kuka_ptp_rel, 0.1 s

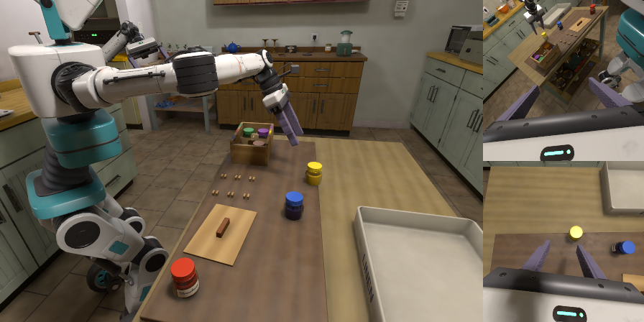R joints 107 58 -109 85 -110 82 89, 575 -491 155, 27 -40 -88, -87 -50 -4, 68. L joints 58 61 -27 109 -62 87 -52, 421 181 297, 9 -76 -65, -97 7 -22, 128. Torso joints 311. Base. Camera -61 -994 503, 55 69 -48, 77 -63 -2

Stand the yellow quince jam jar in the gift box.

R: PTP_REL {A1 -0.62, A2 2.37, A3 -0.89, A4 0.36, A5 -2.67, A6 -3.11, A7 -2.96}
L: PTP_REL {A1 0.06, A2 -0.03, A3 -0.02, A4 -0.04, A5 0.00, A6 0.04, A7 0.02}
